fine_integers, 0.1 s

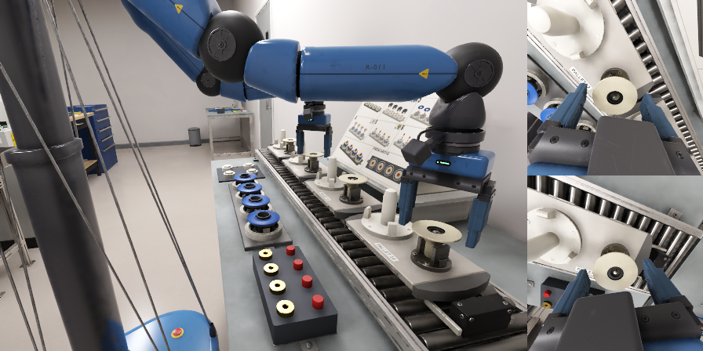R 617 -444 103, 0 0 -100, 51 -86 0, 84. L 612 80 103, 0 0 -100, 72 -70 0, 84. Base. Camera 282 -776 322, 17 93 -31, 98 -19 -3
61690,-44391,10324,-30270,-8310,-35,8380,61199,8047,10334,28898,12225,30,8379,0,0,0

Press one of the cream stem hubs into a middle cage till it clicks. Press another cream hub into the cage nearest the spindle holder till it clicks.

61695,-44395,10324,-30277,-8311,-47,5480,61223,8042,10358,28892,12221,44,5479,15,14,0
